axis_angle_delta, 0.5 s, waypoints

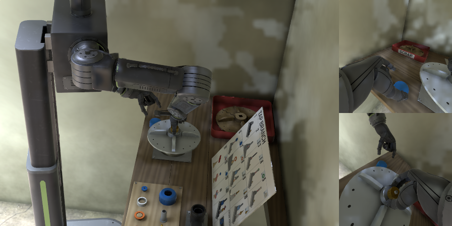R 378 14 102, 0 0 -100, 17 99 0, 32, tips 11 15 104, 20 58 105, 5 59 105, -8 34 51, -18 33 46. L 313 175 74, 47 -57 -67, -77 -63 -1, 43, tips 13 -1 105, 13 -77 106, 5 -36 62, -9 -34 55, -18 -33 50. Base. Camera 93 -1470 1279, 14 79 -59, 99 -13 6

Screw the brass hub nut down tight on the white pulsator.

right position: 0.2 -0.2 0.1; rotation: 0.00 0.01 1.00 44.6; gripper: 2.4; thumb: 0.2 0.4 0.0; index: 0.0 -0.4 0.0; middle: 0.0 -0.4 0.0; ring: 0.0 0.0 0.4; little: 0.0 0.0 0.4
left position: 0.0 0.1 0.0; gripper: 4.3; thumb: 0.1 0.0 0.0; index: 0.0 0.0 0.0; middle: 0.0 0.0 0.0; ring: 0.0 0.0 -0.1; little: 0.0 0.0 0.0
base: 0.0 0.0 0.0
